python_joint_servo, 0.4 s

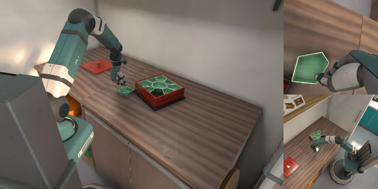R joints 2 44 86 50 -126, 623 -55 49, 34 -50 -80, -45 66 -60, 0, tips 41 43 121, 21 49 123, 5 40 64. Torso joints 543. Base. Camera -333 -409 640, 81 20 -56, 25 -97 1
arm.servo_j([0.033, 0.761, 1.506, 0.876, -2.202])
arm.gripper.move(0.000)
arm.move_thumb(0.041, 0.043, 0.121)
arm.move_index(0.021, 0.049, 0.123)
arm.move_middle(0.005, 0.040, 0.064)
torso.move(0.543)
base.move(0.000, 0.000, 0.000)

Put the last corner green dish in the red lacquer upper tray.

arm.servo_j([0.033, 0.806, 1.511, 0.827, -2.180])
arm.move_index(0.021, 0.050, 0.122)
